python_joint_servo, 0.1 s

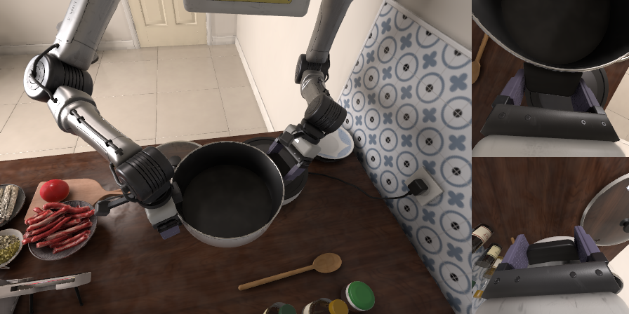R joints 38 33 -60 95 48 -90 112, 482 -180 180, 0 0 -100, -88 -47 0, 77. L joints -16 3 -9 125 26 -86 131, 328 111 183, 27 -49 -83, -88 -48 -1, 77. Torso joints 511. Base. Camera 721 -39 705, -62 4 -78, 1 100 4
right.servo_j([0.668, 0.577, -1.040, 1.667, 0.844, -1.579, 1.963])
right.gripper.move(0.077)
left.servo_j([-0.280, 0.047, -0.154, 2.181, 0.461, -1.504, 2.288])
left.gripper.move(0.077)
torso.move(0.511)
base.move(0.000, 0.000, 0.000)

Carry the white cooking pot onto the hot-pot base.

right.servo_j([0.662, 0.536, -1.093, 1.730, 0.822, -1.603, 1.991])
right.gripper.move(0.067)
left.servo_j([-0.440, 0.070, -0.101, 2.289, 0.470, -1.448, 2.294])
left.gripper.move(0.068)
